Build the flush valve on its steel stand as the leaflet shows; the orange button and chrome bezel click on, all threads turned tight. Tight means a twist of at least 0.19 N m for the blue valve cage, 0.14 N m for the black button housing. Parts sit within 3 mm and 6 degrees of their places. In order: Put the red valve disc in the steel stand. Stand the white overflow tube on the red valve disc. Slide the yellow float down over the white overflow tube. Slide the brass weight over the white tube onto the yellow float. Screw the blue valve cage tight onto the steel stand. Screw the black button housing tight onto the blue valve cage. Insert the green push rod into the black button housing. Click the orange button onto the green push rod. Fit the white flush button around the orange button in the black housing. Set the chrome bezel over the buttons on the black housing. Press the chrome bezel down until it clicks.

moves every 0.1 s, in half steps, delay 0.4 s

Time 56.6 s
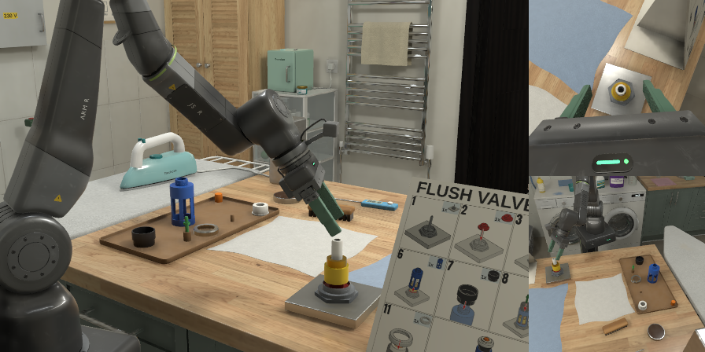C515 R527586522553584492486499401080e435477496

R430502590495476513500
R430502590496476515500
R432502590496478515500
R432502590495476513500
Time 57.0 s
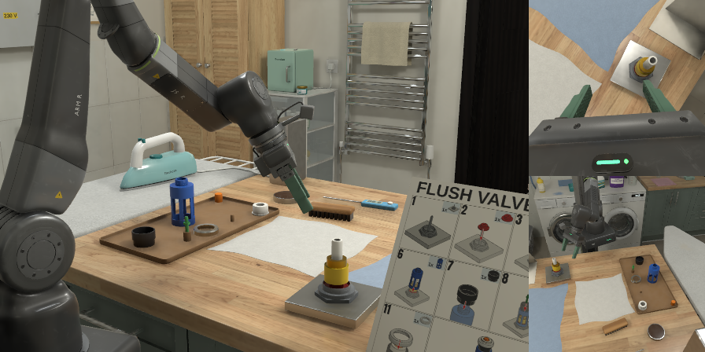C515 R513585542547588497504495400080e429477500

R430502590495476513500
R430500590496476515500
R432502590496476515500
R432502590495476513500
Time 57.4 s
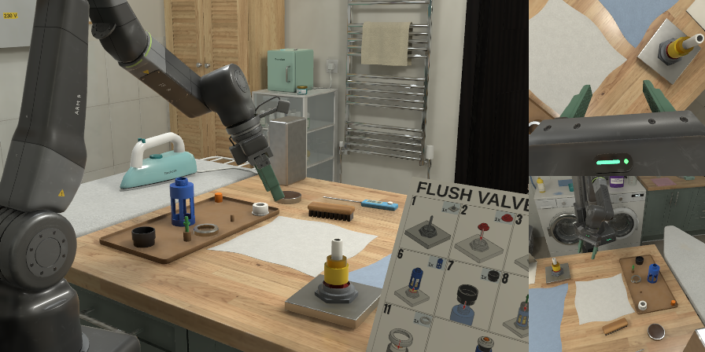C515 R498586561538593501522492403080e425478506

R431502588495476513500
R431500588496476515500
R431500588496476515500
R431500588495478513500
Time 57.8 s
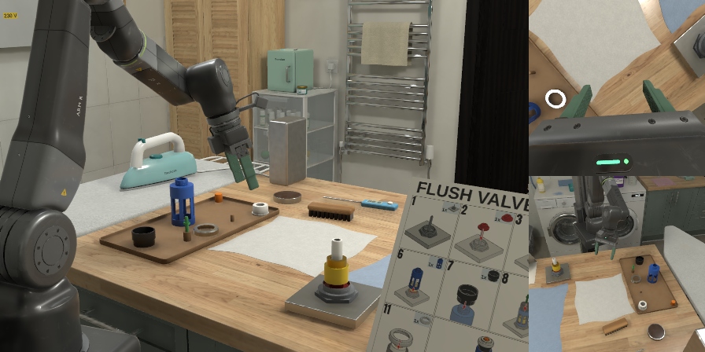C515 R484586581528596503540491409080e423481515

R431500588497478512500
R431500588498476514500
R431500588496476515500
R432500585495476513500
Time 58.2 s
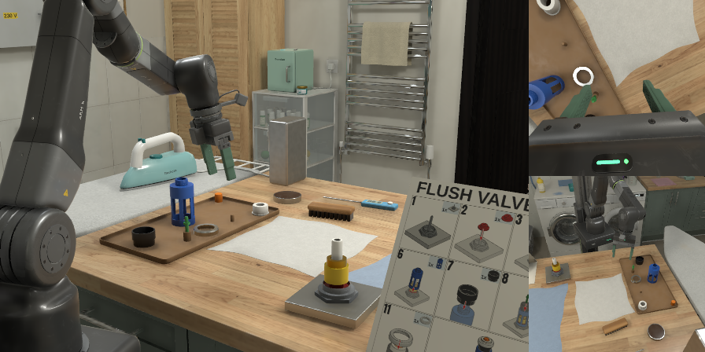C515 R469586600517598503556493417080e421486526

R434502582497478512500
R443506571497480512500
R454514557498484510500
R472520535499490507500
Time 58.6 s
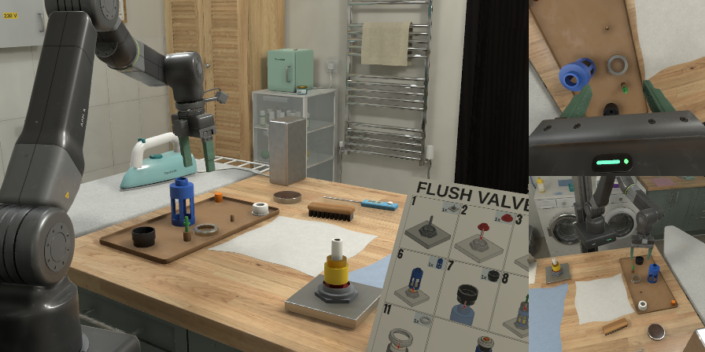C515 R454587619507600502570496429080e418493538

R487522515
R496514502
hold
R501500497
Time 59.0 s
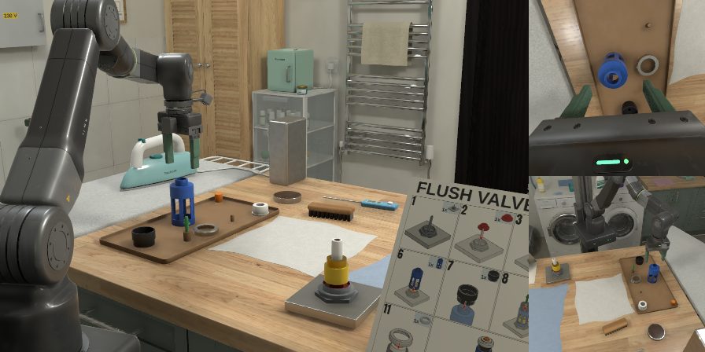C515 R444590632500600500578500437080e416501548

hold
hold
hold
R502498495
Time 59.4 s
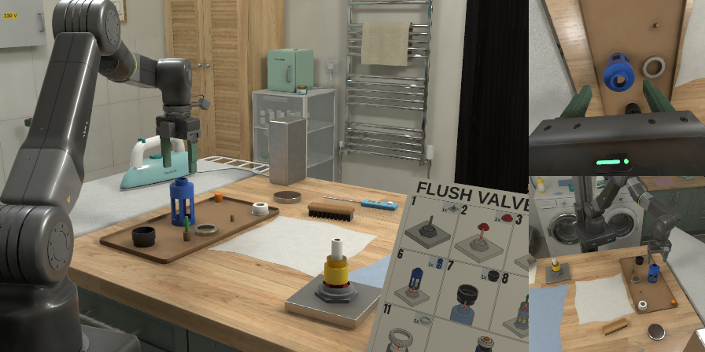C515 R444592632500600500578500438080e416502549

hold
R503498496
hold
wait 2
R500520496
